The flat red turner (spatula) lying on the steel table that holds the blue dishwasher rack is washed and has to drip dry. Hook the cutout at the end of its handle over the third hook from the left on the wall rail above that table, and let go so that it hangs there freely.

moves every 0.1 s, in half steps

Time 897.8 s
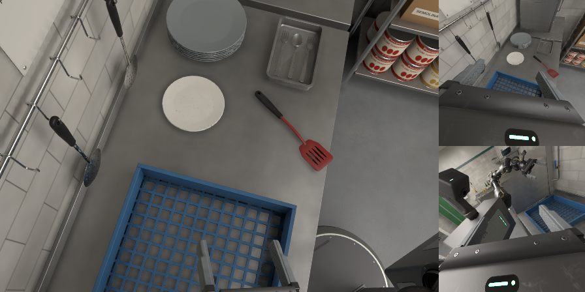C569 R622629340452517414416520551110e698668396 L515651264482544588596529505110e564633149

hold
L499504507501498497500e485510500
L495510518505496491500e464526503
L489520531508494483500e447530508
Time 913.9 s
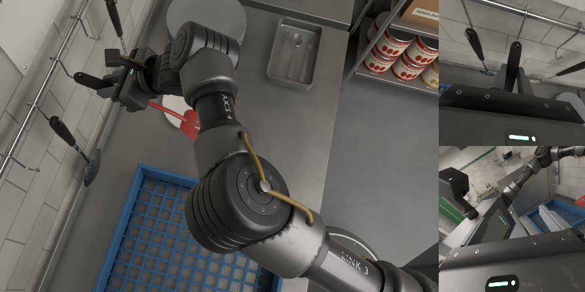C569 R622611340452517414416520551110e698651396 L450673342424562519524500597023e511614271

L494516502506502530500e483532492
L494514502507500532500e485536496
L492514501510500533500e488536503
L492514501510500533500e488540503
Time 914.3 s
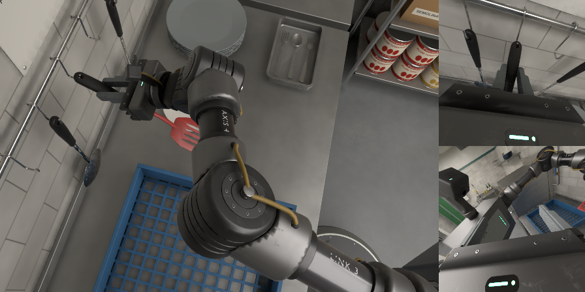C569 R622611340452517414416520551110e698651396 L449676342412541523525500597023e508620270

L492514501507500532500e486548504
L490512502507500532500e489546505
L490512502508500534500e493544514
L490512502508498534500
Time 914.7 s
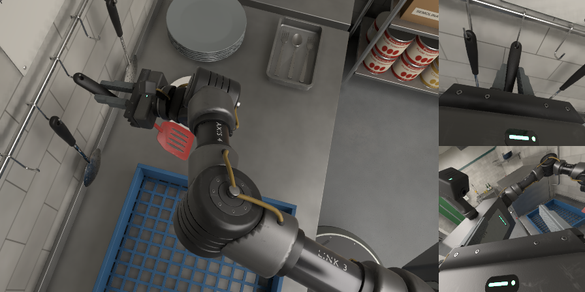C569 R622611340452517414416520551110e698651396 L447679343405521524524500597023e506630272

L489510505507496532500
L489510505507496532500
L488510503505496533500
L486508504505496533500
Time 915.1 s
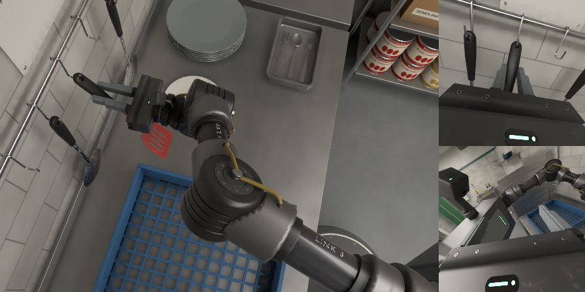C569 R622611340452517414416520551110e698651396 L444681344402496521521500598023e508638278

L486506504507496532500
L486506502507494532500
L486506502505494533500
L485506505504496533500
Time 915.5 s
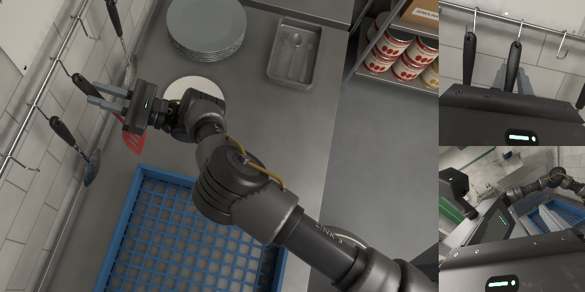C569 R622611340452517414416520551110e698651396 L440683344406469516517500599023e512649286

L485504505504496533500
L486504502504496529500
L489504500503496523500
L491504500503498516500
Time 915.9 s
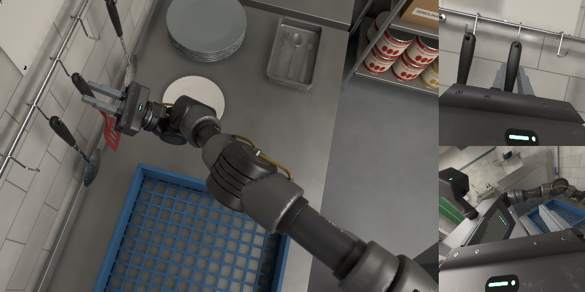C569 R622611340452517414416520551110e698651396 L438684345413452513515500599023e518661294

L491504500502500510500
L496502502501500506500
hold
L500500500
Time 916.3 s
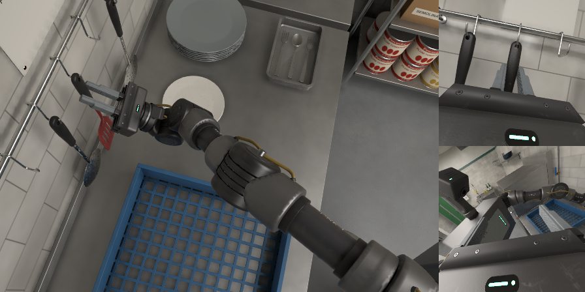C569 R622611340452517414416520551110e698651396 L436684345416447512514500599023e521667295

hold
L500500500500500500538
hold
hold
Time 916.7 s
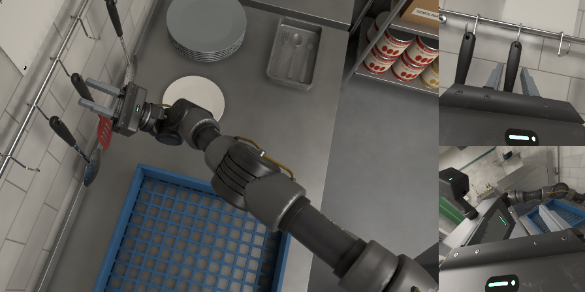C569 R622611340452517414416520551110e698651396 L436684345416447512514500599045e521666295

hold
hold
hold
hold
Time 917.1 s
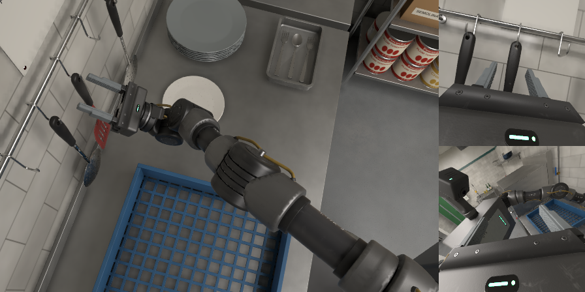C569 R622611340452517414416520551110e698651396 L436684345416447512514500599061e521666295

Le490492491
Le481486482
L499500498e480486480
Le482490479
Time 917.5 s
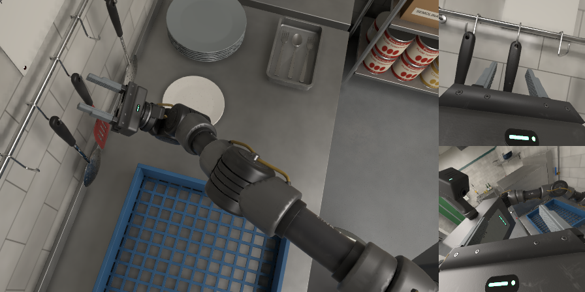C569 R622611340452517414416520551110e698651396 L436684346416447512514500599061e518665292

hold
Le487492484
L506502499e487490486
L518506497
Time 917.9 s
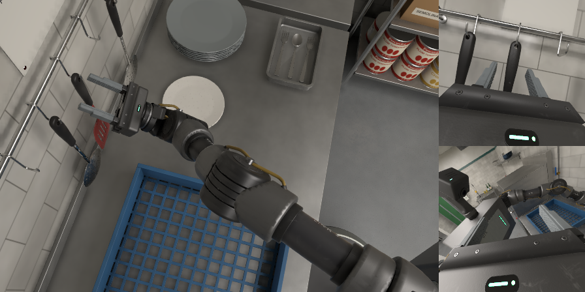C569 R622611340452517414416520551110e698651396 L437684345416447512514500599061e515663290

L533510495
L547516497499502498500
L558524499499504494500
L569530503498508486500
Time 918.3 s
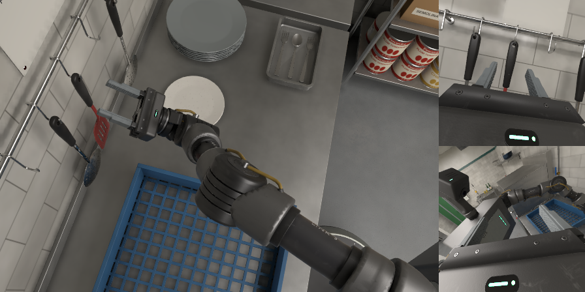C569 R622611340452517414416520551110e698651396 L448689345414450514516500599061e513661287

L574532509496510480500
L568532512496512480500
L559528511497510482500
L549524512498506486500e499492498
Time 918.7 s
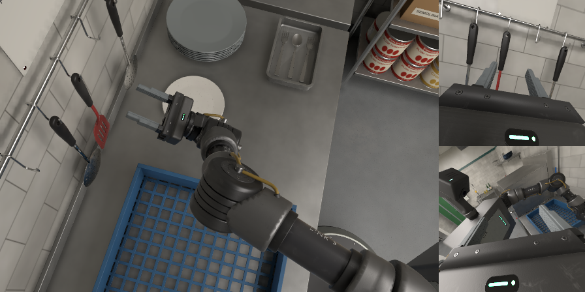C569 R622611340452517414416520551110e698651396 L462695347410463522524500597061e511657284

L538520512499504492500
L530516509
L520510506
hold
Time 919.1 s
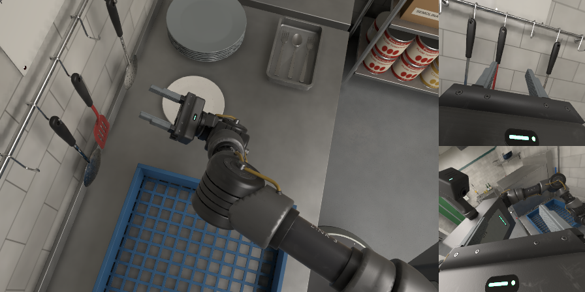C569 R622611340452517414416520551110e698651396 L468698349409466523525500597061e512657286

hold
hold
hold
hold
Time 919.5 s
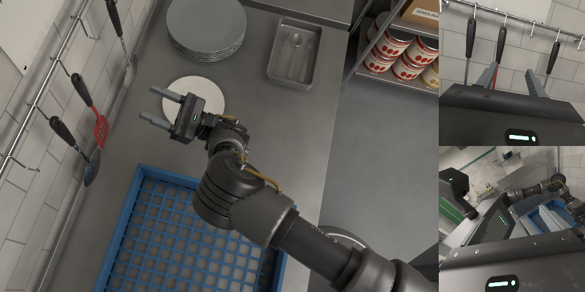C569 R622611340452517414416520551110e698651396 L467698348409466523525500597061e512658286

hold
hold
hold
hold
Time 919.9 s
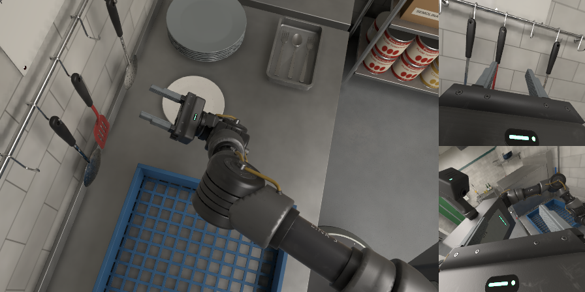C569 R622611340452517414416520551110e698651396 L467698348409465523525500597061e512658286

hold
hold
hold
hold
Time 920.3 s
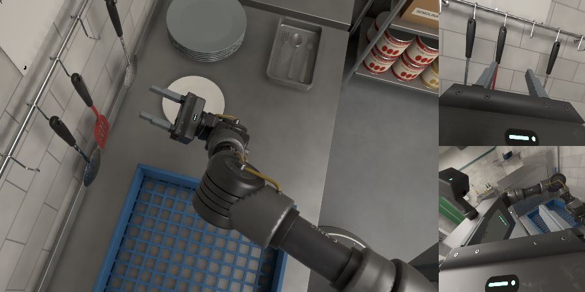C569 R622611340452517414416520551110e698651396 L467698348409466523525500597061e512658286

done
